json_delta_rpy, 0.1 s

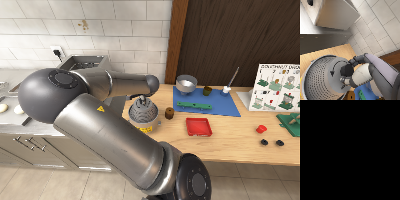R 343 -449 190, 0 1 -100, 67 -74 -1, 29, tips 13 17 104, 20 60 105, 5 59 105, -9 36 47. Base. Head -61 45. Camera 91 -73 647, 35 -62 -71, -87 -49 0

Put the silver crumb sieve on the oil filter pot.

{"arm": {"rotation": {"roll": 0.0, "pitch": 0.2, "yaw": 5.3}, "grip": 0.38, "thumb": {"thumb_x": -0.8, "thumb_y": -3.4, "thumb_z": 0.0}, "index": {"index_x": 0.1, "index_y": 2.5, "index_z": 0.0}, "middle": {"middle_x": 0.0, "middle_y": 2.4, "middle_z": 0.1}}}
